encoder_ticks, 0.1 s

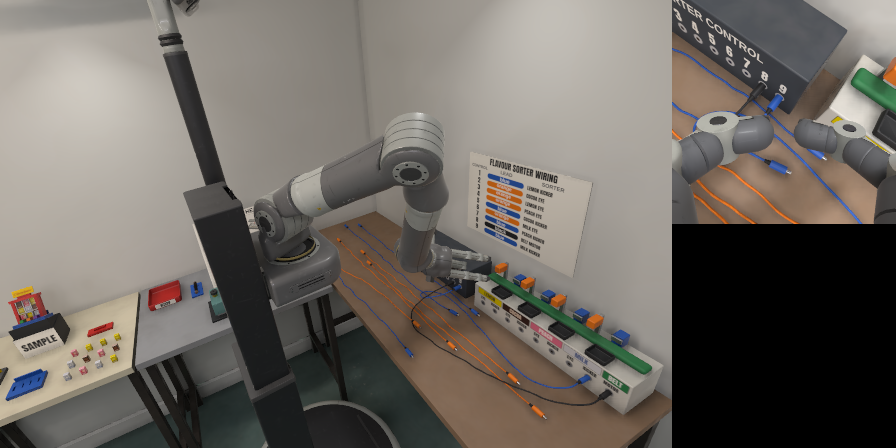R joints 66 59 37 138 -23 -39 47, 542 -58 192, 72 30 -62, 49 -86 15, 13, tips 0 -19 158, 30 125 157, 0 17 160, -30 124 157. Torso joints 944. Base. Camera -148 -779 882, 36 82 -45, 88 -46 -14
2797,2717,2465,3614,1787,1606,2588,13,0,-19,158,30,125,157,0,17,160,-30,124,157,944,0,0,2048

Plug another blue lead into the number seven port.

2738,2710,2480,3620,1802,1624,2584,14,0,-19,158,30,125,157,0,18,161,-30,125,157,945,0,0,2048
